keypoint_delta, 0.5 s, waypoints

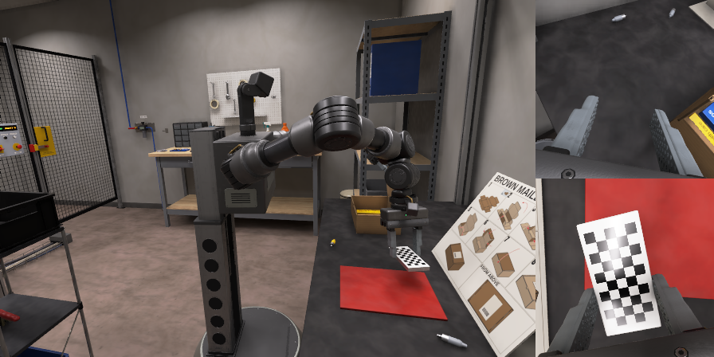R 356 399 720, 2 98 -18, -100 1 -5, 55. L 562 311 1314, 43 64 -63, -83 1 -56, 53. Base. Camera 476, -1 24 97, 100 5 0

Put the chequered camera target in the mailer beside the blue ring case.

R479467637495502541545500478 L500500500 B500500500
